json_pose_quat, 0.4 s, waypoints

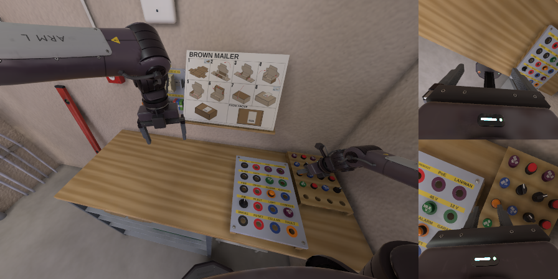R 455 -576 112, 41 4 -91, 10 -100 0, 40. L 512 65 401, 0 0 -100, 0 -100 0, 110. Base. Camera 136 -19 733, 71 -13 -69, -18 -98 0
{"right": {"position": [0.455, -0.576, 0.112], "rotation": [0.010, -0.976, -0.049, -0.212], "gripper": 0.040}, "left": {"position": [0.512, 0.065, 0.401], "rotation": [0.001, -1.000, 0.000, 0.001], "gripper": 0.110}, "base": [0.000, 0.000, 0.000]}

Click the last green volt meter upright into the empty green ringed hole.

{"right": {"position": [0.414, -0.572, 0.094], "rotation": [0.014, -0.974, -0.069, -0.216]}, "left": {"position": [0.513, 0.065, 0.400], "rotation": [0.002, -1.000, 0.000, 0.002]}, "base": [0.000, 0.000, 0.001]}
